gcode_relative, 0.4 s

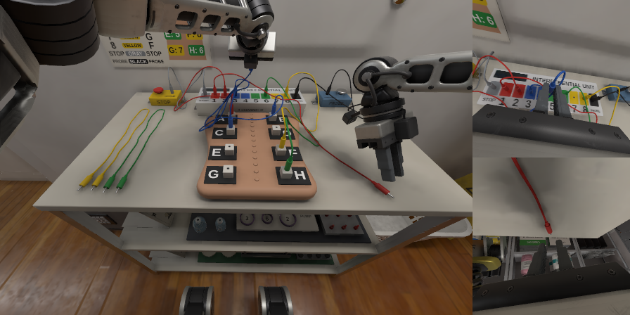R 354 -337 56, -57 -30 -76, 46 -89 0, 20. L 681 -45 170, 77 -7 -64, -9 -100 0, 11. Base. Head 0 46. Camera 121 0 345, 70 0 -72, 0 -100 0

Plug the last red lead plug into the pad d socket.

T2 G91 G1 X-13.4 Y-3.7 Z-38.3 A0.0 B0.0 C0.0 S0.0
